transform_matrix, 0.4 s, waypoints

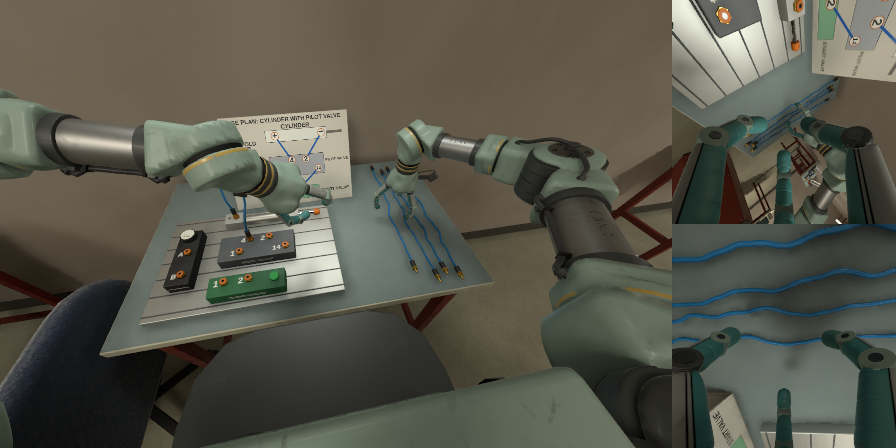R 605 -300 61, 8 -1 -100, -80 59 -7, 99, tips 0 -62 147, 48 28 147, -48 28 147. L 470 -26 240, 42 -49 -77, 91 27 32, 44, tips 0 30 147, 26 -15 147, -26 -15 147. Base. Head -10 48. Camera 104 -15 573, 66 -12 -75, -17 -98 0
right matrix: -0.591 -0.803 0.080 0.605 -0.806 0.592 -0.009 -0.300 -0.040 -0.070 -0.997 0.061; gripper: 0.099; thumb: 0.000 -0.062 0.147; index: 0.048 0.028 0.147; middle: -0.048 0.028 0.147
left matrix: -0.048 0.909 0.415 0.470 0.830 0.267 -0.489 -0.026 -0.555 0.321 -0.767 0.240; gripper: 0.044; thumb: 0.000 0.030 0.147; index: 0.026 -0.015 0.147; middle: -0.026 -0.015 0.147
base: 0.000 0.000 0.000
head: -0.175 0.838

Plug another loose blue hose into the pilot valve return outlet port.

right matrix: -0.580 -0.814 0.020 0.608 -0.814 0.580 0.004 -0.301 -0.015 -0.014 -1.000 0.046; gripper: 0.066; thumb: 0.000 -0.048 0.147; index: 0.031 0.018 0.137; middle: -0.031 0.018 0.137
left matrix: -0.048 0.908 0.415 0.470 0.830 0.267 -0.489 -0.026 -0.555 0.321 -0.767 0.240; index: 0.027 -0.015 0.147; middle: -0.025 -0.015 0.147
